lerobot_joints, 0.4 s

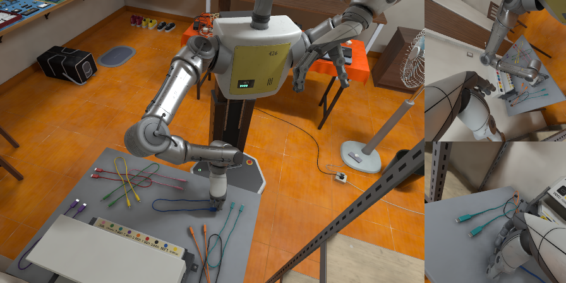R joints 73 49 -110 125 -156 80 -51, 446 -205 3, 0 -1 -100, 96 -27 0, 10, tips 17 32 122, 18 69 123, 7 47 80, -11 43 71. L joints -31 146 81 125 131 -42 -26, 440 30 567, 51 0 -86, 13 99 8, 104, tips 9 10 133, 25 -112 135, 7 -113 135, -11 -113 131. Torso joints 774. Base. Camera 879 -369 923, -63 17 -76, 21 98 4
{"right_j1.pos": 72.8, "right_j2.pos": 48.9, "right_j3.pos": -110.2, "right_j4.pos": 125.5, "right_j5.pos": -156.2, "right_j6.pos": 80.3, "right_j7.pos": -51.0, "right_grip.pos": 10, "right_thumb_x.pos": 16.6, "right_thumb_y.pos": 31.6, "right_thumb_z.pos": 122.0, "right_index_x.pos": 18.5, "right_index_y.pos": 68.7, "right_index_z.pos": 122.7, "right_middle_x.pos": 6.8, "right_middle_y.pos": 47.1, "right_middle_z.pos": 80.3, "right_ring_x.pos": -10.8, "right_ring_y.pos": 43.5, "right_ring_z.pos": 71.4, "left_j1.pos": -31.1, "left_j2.pos": 146.4, "left_j3.pos": 81.0, "left_j4.pos": 125.3, "left_j5.pos": 131.0, "left_j6.pos": -41.8, "left_j7.pos": -25.8, "left_grip.pos": 100, "left_thumb_x.pos": 8.8, "left_thumb_y.pos": 9.9, "left_thumb_z.pos": 133.1, "left_index_x.pos": 24.9, "left_index_y.pos": -112.4, "left_index_z.pos": 134.9, "left_middle_x.pos": 6.5, "left_middle_y.pos": -112.6, "left_middle_z.pos": 135.3, "left_ring_x.pos": -11.3, "left_ring_y.pos": -113.3, "left_ring_z.pos": 131.3, "t1.pos": 774.3, "forward.pos": 0.0, "left.pos": 0.0, "turn_left.pos": 0.0}

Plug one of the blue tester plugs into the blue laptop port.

{"right_j1.pos": 72.2, "right_j2.pos": 53.0, "right_j3.pos": -112.3, "right_j4.pos": 126.6, "right_j5.pos": -158.9, "right_j6.pos": 77.6, "right_j7.pos": -51.3, "right_grip.pos": 11, "right_thumb_x.pos": 16.3, "right_thumb_y.pos": 30.7, "right_thumb_z.pos": 122.5, "right_index_x.pos": 17.2, "right_index_y.pos": 70.0, "right_index_z.pos": 123.7, "right_middle_x.pos": 6.7, "right_middle_y.pos": 47.1, "right_middle_z.pos": 80.4, "right_ring_x.pos": -10.8, "right_ring_y.pos": 42.8, "right_ring_z.pos": 71.4, "left_j1.pos": -31.2, "left_j2.pos": 146.6, "left_j3.pos": 81.0, "left_j4.pos": 125.0, "left_j5.pos": 131.0, "left_j6.pos": -41.8, "left_j7.pos": -26.0, "left_grip.pos": 100, "left_thumb_x.pos": 8.8, "left_thumb_y.pos": 9.9, "left_thumb_z.pos": 133.1, "left_index_x.pos": 24.9, "left_index_y.pos": -112.5, "left_index_z.pos": 134.8, "left_middle_x.pos": 6.5, "left_middle_y.pos": -112.5, "left_middle_z.pos": 135.3, "left_ring_x.pos": -11.3, "left_ring_y.pos": -113.2, "left_ring_z.pos": 131.3, "t1.pos": 773.8, "forward.pos": -0.1, "left.pos": 0.1, "turn_left.pos": 0.0}
